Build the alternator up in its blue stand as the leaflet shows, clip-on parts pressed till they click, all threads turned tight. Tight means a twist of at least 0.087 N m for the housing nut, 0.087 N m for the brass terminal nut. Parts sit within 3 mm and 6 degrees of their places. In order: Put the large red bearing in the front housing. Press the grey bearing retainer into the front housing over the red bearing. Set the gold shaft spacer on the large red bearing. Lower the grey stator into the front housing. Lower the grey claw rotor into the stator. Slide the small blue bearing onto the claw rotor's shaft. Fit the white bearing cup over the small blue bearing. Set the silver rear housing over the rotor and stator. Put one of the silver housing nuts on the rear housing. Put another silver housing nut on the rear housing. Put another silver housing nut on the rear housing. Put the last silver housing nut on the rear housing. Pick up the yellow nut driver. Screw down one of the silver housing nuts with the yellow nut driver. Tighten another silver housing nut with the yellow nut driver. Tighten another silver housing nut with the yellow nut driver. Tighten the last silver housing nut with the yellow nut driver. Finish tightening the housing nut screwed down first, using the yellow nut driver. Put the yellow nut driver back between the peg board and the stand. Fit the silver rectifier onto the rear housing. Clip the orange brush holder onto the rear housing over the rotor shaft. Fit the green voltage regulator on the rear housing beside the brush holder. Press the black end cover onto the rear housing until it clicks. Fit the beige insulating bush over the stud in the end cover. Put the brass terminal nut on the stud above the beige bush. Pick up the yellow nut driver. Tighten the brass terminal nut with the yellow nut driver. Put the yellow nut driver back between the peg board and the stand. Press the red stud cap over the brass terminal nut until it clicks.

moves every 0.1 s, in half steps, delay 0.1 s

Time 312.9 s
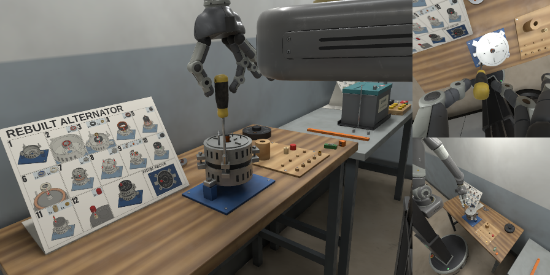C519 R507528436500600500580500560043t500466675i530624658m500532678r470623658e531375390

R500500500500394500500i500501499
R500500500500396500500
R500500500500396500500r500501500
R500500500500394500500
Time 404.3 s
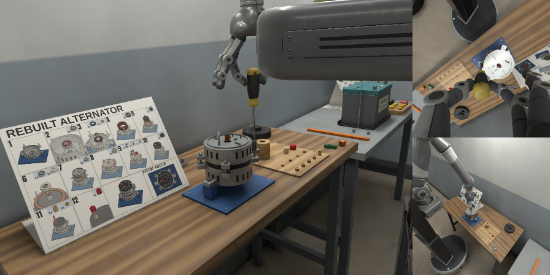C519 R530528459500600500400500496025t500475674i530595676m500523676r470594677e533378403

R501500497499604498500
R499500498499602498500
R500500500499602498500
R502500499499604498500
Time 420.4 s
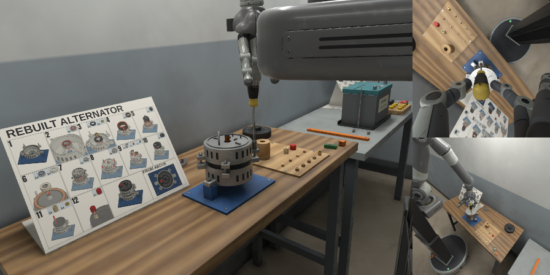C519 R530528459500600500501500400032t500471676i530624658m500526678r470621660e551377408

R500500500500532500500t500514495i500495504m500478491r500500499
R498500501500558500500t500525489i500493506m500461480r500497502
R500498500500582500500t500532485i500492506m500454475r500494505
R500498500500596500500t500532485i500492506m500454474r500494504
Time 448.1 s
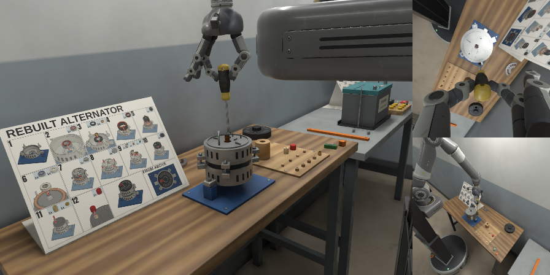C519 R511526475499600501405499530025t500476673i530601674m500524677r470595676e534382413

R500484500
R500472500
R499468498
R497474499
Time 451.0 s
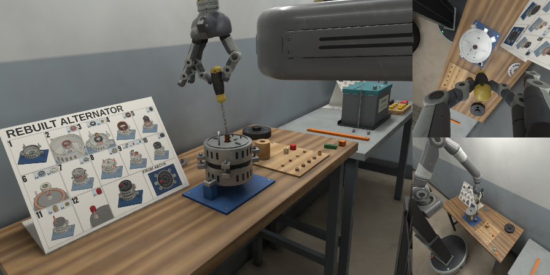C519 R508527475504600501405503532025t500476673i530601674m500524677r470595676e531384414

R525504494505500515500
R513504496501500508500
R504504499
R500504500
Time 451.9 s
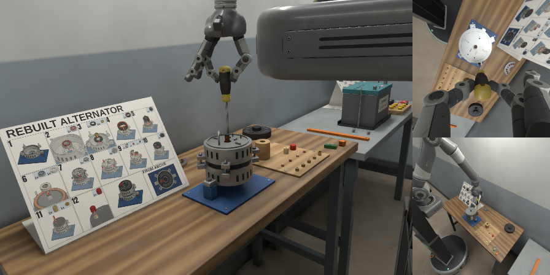C519 R512527474495600503405495532025t500476673i530601674m500524677r470595676e537382413

R500488500
R500478500
R499472498
R498468501
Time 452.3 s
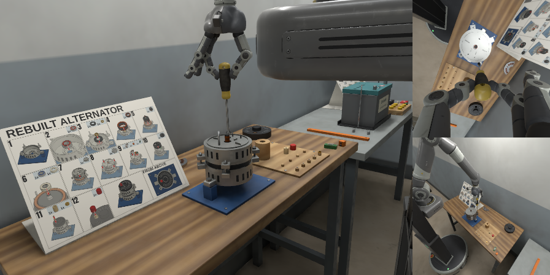C519 R512524474496600503405495532025t500476673i530601674m500524677r470595676e537381412

R498474501
R498482501
hold
R500498500
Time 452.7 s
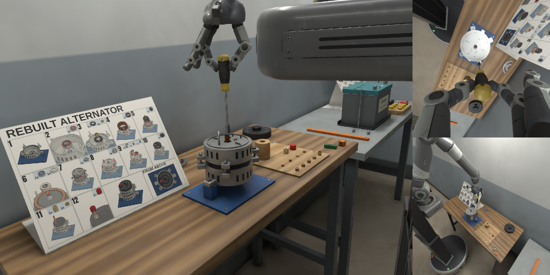C519 R512519474496600503405495532025t500476673i530601674m500524677r470595676e539379408

hold
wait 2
R480508504497498490500
R459516509496498480500
R446526514494498475500
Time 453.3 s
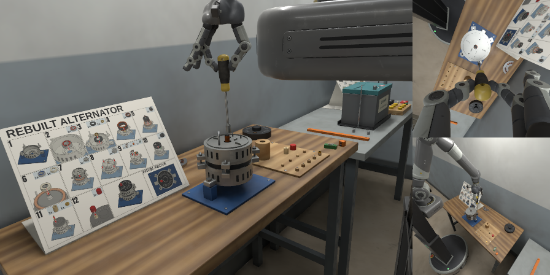C519 R511520475498600502405498531025t500476673i530601674m500524677r470595676e537380410

R447530513494500475500
R458528512494500477500
R469524508496500482500
R482518504499500490500
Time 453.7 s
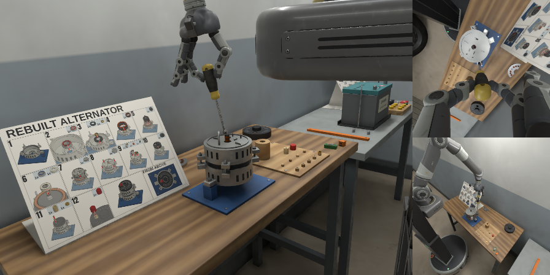C519 R500526477517598497406517530025t500476673i530601674m500524677r470595676e521389417

R496512501
R504504499
R506500498
R506500498
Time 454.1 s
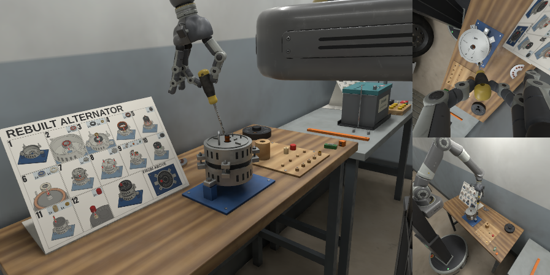C519 R498529478522598496407522530025t500476673i530601674m500524677r470595676e517392418

R508500498501500502500t500530487m500453475r500499500
R520496496502500508500
R531492492502500514500
R539492490504500520500
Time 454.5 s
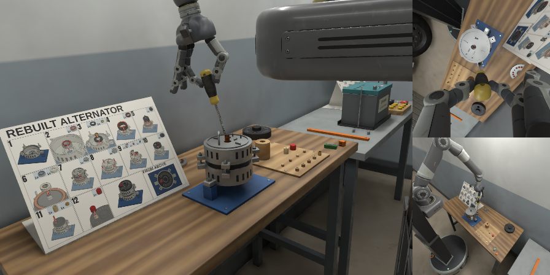C519 R501529477517598498406517530025t500476674i530601674m500524677r470594676e522389417

R542494488506500523500
R541496489506500523500
R535498491504500520500
R525500494502500514500
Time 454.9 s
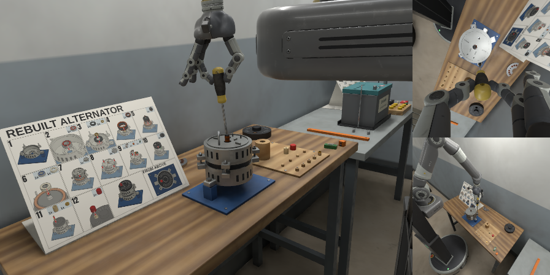C519 R509528475502600501405502531025t500477674i530601674m500524677r470594676e532384415

R514500498503500510500
R504500499501500504500
hold
hold
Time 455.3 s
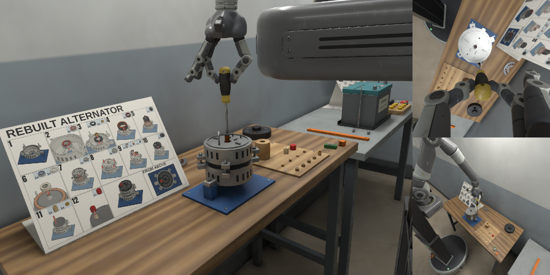C519 R512528474494600503405494531025t500477674i530601674m500525677r470594676e538382414

hold
R499502503496500495500
R495502504492504490500
R495502504495524491500
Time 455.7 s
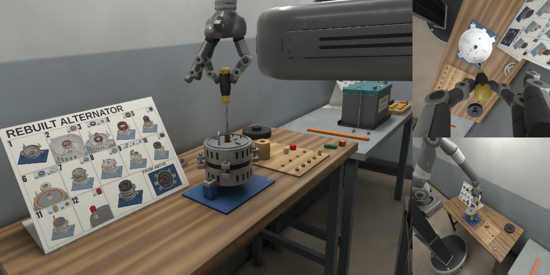C519 R512528475496600502405496531025t500477674i530601674m500525677r470594676e537383415

R499502503499548496500
R501500497499568498500
R501500497499582498500
R500502500499586498500
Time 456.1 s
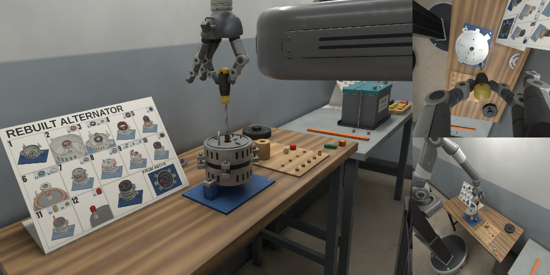C519 R511528475499600500421499561025t500476674i530601674m500524677r470594676e532384415

R500502500499586498500
R501500497497586499500
R499500498498586501500
R500502500500574500500
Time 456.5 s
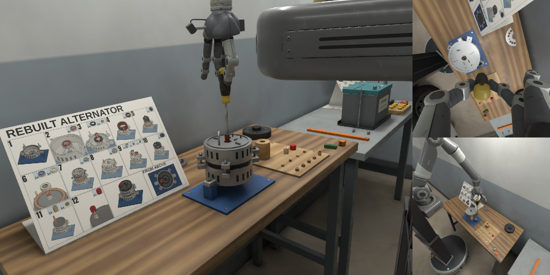C519 R512528475500600500476500597025t500476674i530601674m500524677r470594676e527384412

R499500498499558498500
R499500498498532501500
Rt500531485m500454476
hold
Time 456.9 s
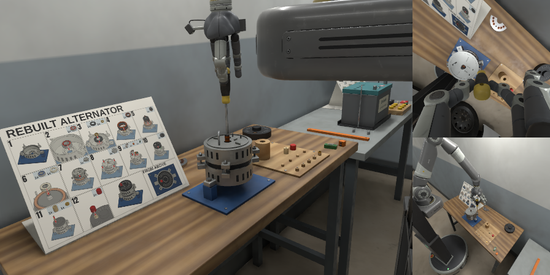C519 R511528475500600501520499598025t500476674i530601674m500524677r470594676e523385411

hold
R499502498499546498500
R500502500497592499500
R497500499498604501500
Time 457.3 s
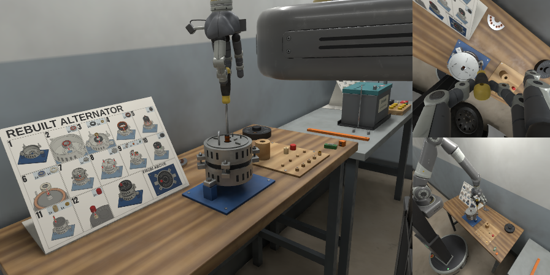C519 R512528475501600500543499590025t500476674i530601674m500524677r470594676e519386409

R500500500500598500500
R500500500500562500500
hold
hold
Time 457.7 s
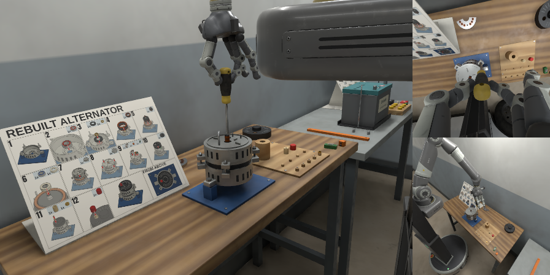C519 R511528475501600500585499553025t500476674i530601674m500524677r470594676e514387407

hold
R500500500501544502500
R500500500501586502500
R499502498498596501500
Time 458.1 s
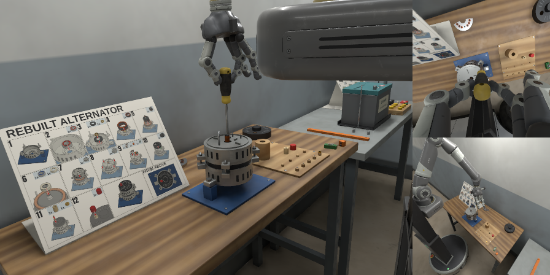C519 R512528475500600500595499532025t500476674i530601674m500524677r470594676e511388406

R500500500500590500500
R500500500501558502500
hold
hold
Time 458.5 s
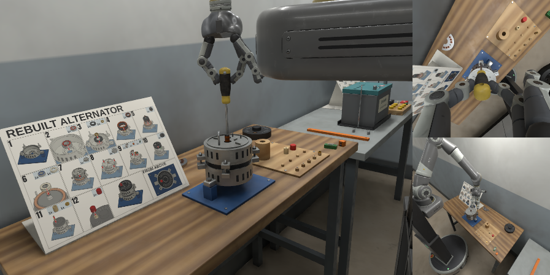C519 R511528475501600500598499482025t500476674i530601674m500524677r470594676e506390404

R500500500500502500500
hold
hold
hold
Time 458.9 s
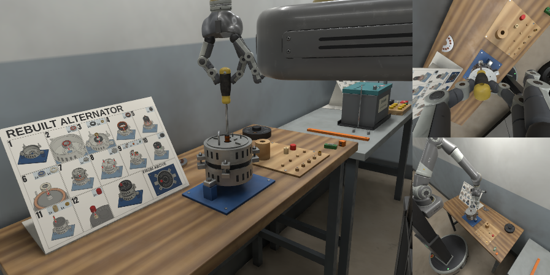C519 R511528475501600500598499480025t500476674i530601674m500524677r470594676e505391404

hold
R498502501
hold
R500502500
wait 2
R500502500501542502500
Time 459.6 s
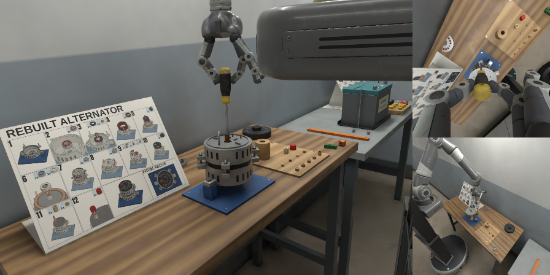C519 R511528475501600500598499480025t500476674i530601674m500524677r470594676e505391404

R500502500501584502500
R500502500500598500500t500531484m500455477
R500502500500594500500
R501502502501562502500
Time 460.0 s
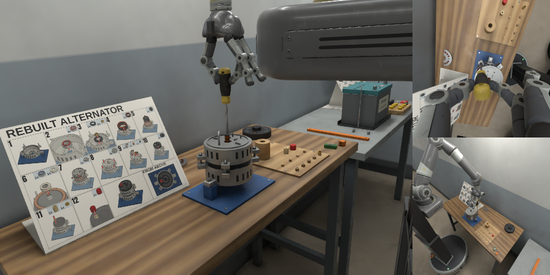C519 R511528475501600500578499437025t500476674i530601674m500524677r470594676e499394402

hold
hold
R500502500
R500502500502502499500
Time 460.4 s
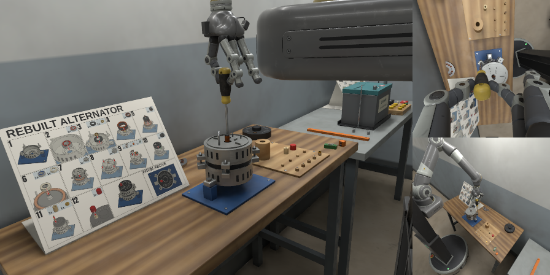C519 R511528475500600499560499420025t500476674i530601674m500525677r470594676e496397401

R500502500502476499500
R500502500501452502500
R501502502501464502500
hold
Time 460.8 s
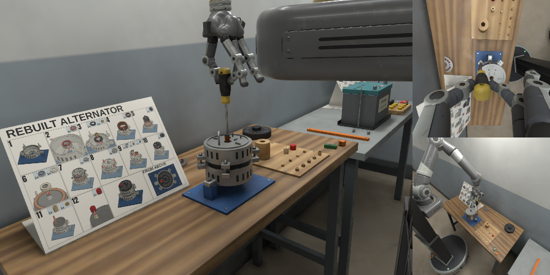C519 R511528475501600499575499434025t500476674i530601674m500524677r470594676e498395402

hold
hold
R500498500
R501494502
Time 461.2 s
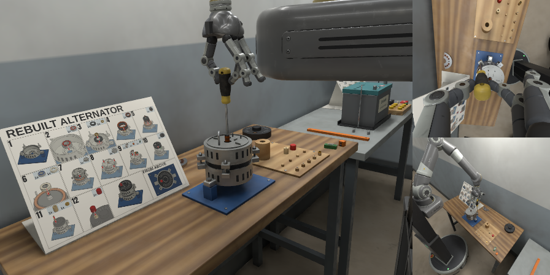C519 R511528475501600499578499438025t500476674i530601674m500525677r470594676e499394402

R499484503501496502500
R497474505501492502500
R499472515503480501500
R499476528501464502500
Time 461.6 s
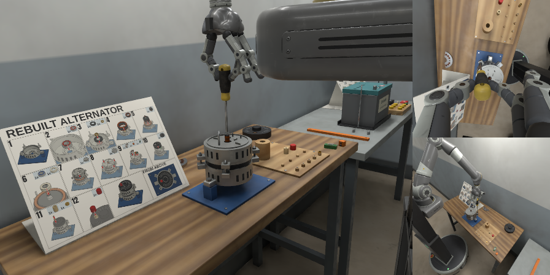C519 R511525476500600499580499440025t500477674i530601674m500525678r470594676e500393401

R497484543500444500500
R496492554500426500500
R495500561500416500500
R494506567501410502500
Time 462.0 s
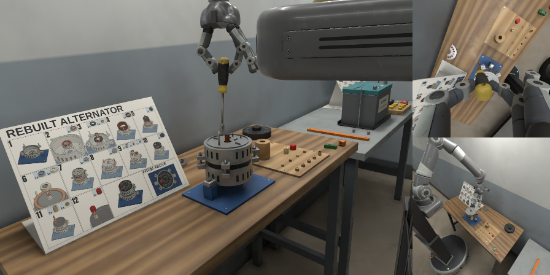C519 R510522484500600500598500478025t500477673i530601674m500525678r470594676e505392406

R495508569501406502500
R496506566501408502500
R495506556501420502500
R496508546501434502500
